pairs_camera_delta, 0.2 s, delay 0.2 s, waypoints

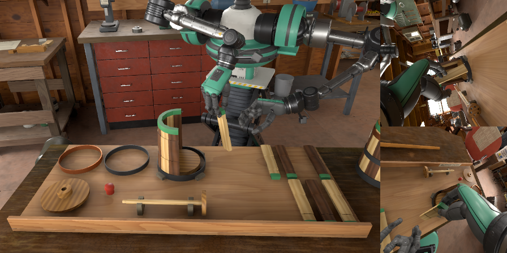R 101 -53 927, 18 77 61, -74 52 -43, 9, tips 15 38 125, 21 63 128, 3 62 128, -10 40 66, -22 39 60. L 201 3 984, -70 68 -20, 62 45 -64, 40, tips 15 -19 124, 24 -74 125, 6 -74 125, -10 -39 65, -22 -39 59. Base. Camera 1440, -1 -86 -52

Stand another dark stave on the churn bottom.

R: position x=-57 y=-20 z=+53 rotation rx=-8.3 ry=-20.2 rz=+3.0 grip=-9 thumb thumb_x=+0 thumb_y=+15 thumb_z=-5 index index_x=-1 index_y=-6 index_z=-2 middle middle_x=+1 middle_y=-9 middle_z=-3 ring ring_x=+0 ring_y=+0 ring_z=+0 little little_x=+0 little_y=+0 little_z=+0 | L: position x=+55 y=+14 z=+19 rotation rx=+17.4 ry=-6.3 rz=-15.7 grip=-1 thumb thumb_x=+0 thumb_y=+0 thumb_z=+0 index index_x=+0 index_y=+0 index_z=+0 middle middle_x=+0 middle_y=+0 middle_z=+0 ring ring_x=+0 ring_y=+0 ring_z=+0 little little_x=+0 little_y=+0 little_z=+0 | base forward=+0 left=+0 turn_left=+0.0
